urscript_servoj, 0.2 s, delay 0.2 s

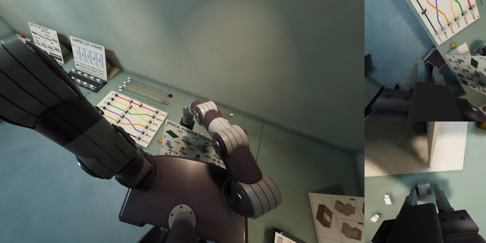R joints -33 79 17 53 8 36 -145, 438 73 33, -12 2 -99, 14 99 0, 46. L joints 61 -1 11 127 0 43 -31, 193 424 400, 0 0 -100, 50 -87 0, 38. Torso joints 848. Base. Head 12 60. Camera 7 16 927, 49 10 -87, 21 -98 0
servoj([-0.5689, 1.3813, 0.2926, 0.9332, 0.1310, 0.6270, -2.5388]) # right
rq_move(129) # right
servoj([1.0607, -0.0137, 0.1932, 2.2180, 0.0059, 0.7451, -0.5470]) # left
rq_move(151) # left
set_torso([0.848])
set_base([0.000, 0.000, 0.0000])
set_head([0.2084, 1.0468])

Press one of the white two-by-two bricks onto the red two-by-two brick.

servoj([-0.5681, 1.4195, 0.2865, 0.9041, 0.1308, 0.6215, -2.5402]) # right
set_base([0.000, 0.000, -0.0002])
